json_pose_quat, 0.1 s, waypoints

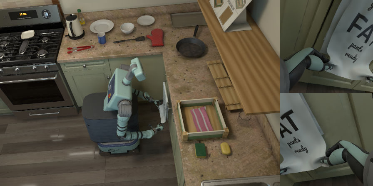R 468 -75 413, 23 93 -29, 97 -24 0, 0, tips 13 34 105, 18 41 105, 4 40 106. L 468 120 412, 24 -92 -29, -97 -25 0, 0, tips 14 -35 105, 19 -44 106, 5 -40 105. Base. Camera 325 -1389 2421, -2 65 -76, 100 -5 -7
{"right": {"position": [0.468, -0.075, 0.413], "rotation": [0.366, -0.635, -0.494, -0.468], "gripper": 0.000, "thumb": [0.013, 0.034, 0.105], "index": [0.018, 0.041, 0.105], "middle": [0.004, 0.040, 0.106]}, "left": {"position": [0.468, 0.120, 0.412], "rotation": [0.362, 0.636, -0.492, 0.472], "gripper": 0.000, "thumb": [0.014, -0.035, 0.105], "index": [0.019, -0.044, 0.106], "middle": [0.005, -0.040, 0.105]}, "base": [0.000, 0.000, 0.000]}

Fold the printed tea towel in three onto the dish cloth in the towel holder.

{"right": {"position": [0.454, -0.074, 0.439], "rotation": [0.371, -0.631, -0.487, -0.477], "thumb": [0.016, 0.061, 0.092], "index": [0.016, 0.023, 0.096], "middle": [0.004, 0.030, 0.100]}, "left": {"position": [0.450, 0.122, 0.439], "rotation": [0.365, 0.631, -0.487, 0.481], "thumb": [0.016, -0.062, 0.093], "index": [0.015, -0.025, 0.097], "middle": [0.004, -0.032, 0.101]}, "base": [0.000, -0.001, 0.000]}
